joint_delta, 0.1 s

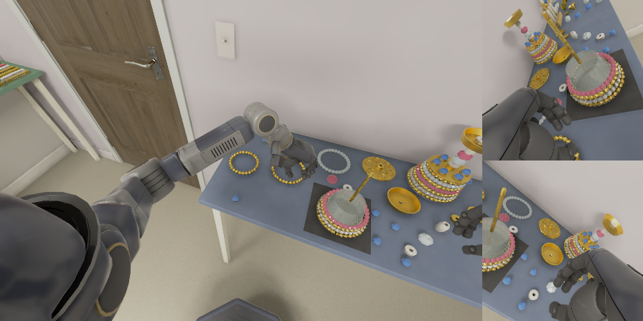R joints 96 103 -89 124 80 -52 36, 402 -329 215, 0 0 -100, 100 0 0, 19, tips 15 30 125, 24 64 125, 7 64 125, -10 40 66, -21 39 60. L joints 26 56 -64 82 68 -70 -25, 526 6 112, 1 -5 -100, -39 92 -5, 24, tips 15 -27 124, 24 -66 125, 6 -67 125, -10 -41 66, -21 -39 59. Torso joints 593. Base. Camera 105 27 630, 60 23 -76, 36 -93 0

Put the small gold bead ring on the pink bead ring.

R500500500500500500500499t500501500i500500500m500500500r500500500l500500500 L523480496465458525514501t500500500i499500499m500500500r500500500l500500500 B500500500
